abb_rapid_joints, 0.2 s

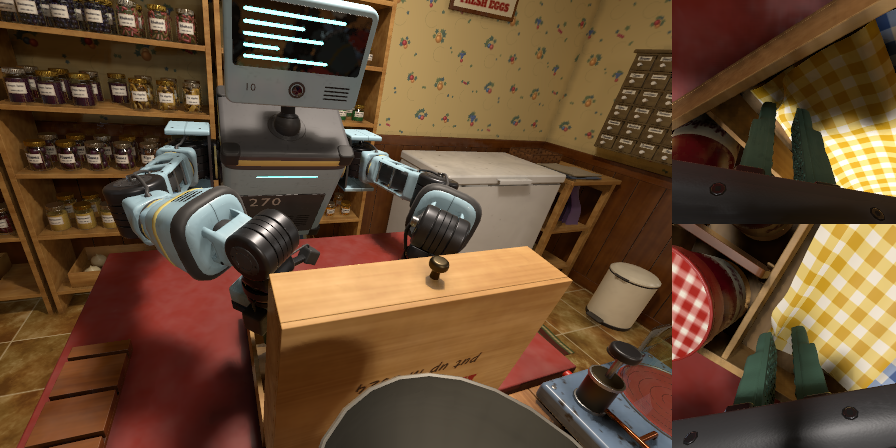R joints 125 15 -80 57 -83 101 -92, 624 -108 48, -15 13 -98, 70 72 -2, 14. L joints 125 15 -81 56 -83 100 -92, 628 105 45, -14 -13 -98, 71 -71 -1, 15. Torso joints 313. Base. Camera 1010 -186 468, -83 34 -45, 33 94 11
T_ROB_R: MoveAbsJ [124.7,15.4,-79.5,56.9,-83.3,101.5,-92.2], vmax, fine, tool0;
T_ROB_R: g_MoveTo 14.3;
T_ROB_L: MoveAbsJ [125.0,14.8,-80.6,55.7,-82.7,100.1,-92.4], vmax, fine, tool0;
T_ROB_L: g_MoveTo 14.7;
Set_torso [313.4];
Set_base [0.0,0.0,0.0];

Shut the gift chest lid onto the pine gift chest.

T_ROB_R: MoveAbsJ [124.9,15.2,-79.5,56.6,-83.3,101.5,-92.3], vmax, fine, tool0;
T_ROB_L: MoveAbsJ [125.2,14.8,-80.6,55.6,-82.6,100.2,-92.4], vmax, fine, tool0;
Set_base [-0.1,0.2,0.0];
